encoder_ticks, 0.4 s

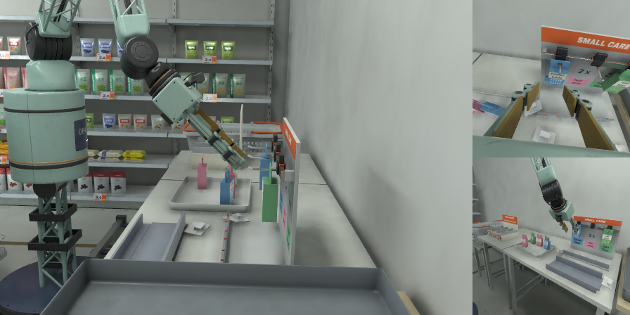R joints 51 52 104 104 34 34, 755 -610 207, 71 -2 -70, -2 -100 1, 68. Torso joints 222. Base. Camera 780 -1722 458, -2 97 -22, 100 2 2
2631,2639,3229,3229,2435,2430,68,222,0,0,2048

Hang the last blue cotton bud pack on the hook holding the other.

2594,2628,3380,3491,2468,2203,68,222,0,0,2048
